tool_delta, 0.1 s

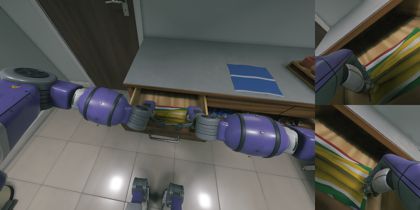R 162 509 247, 1 100 6, 15 -6 99, 0, tips 12 45 125, 23 50 126, 3 52 127, -13 47 122. L -32 508 277, 1 100 6, -15 6 -99, 0, tips 17 -41 125, 22 -51 126, 6 -46 125, -13 -47 122. Base. Head 8 56. Camera 1225, 0 83 56, 100 0 0

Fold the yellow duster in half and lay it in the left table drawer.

R500509471497500500500t507535482i495477489m502487493r500500500 L499491472503500500500t503468484i497522490m499509495r500499500 E500499
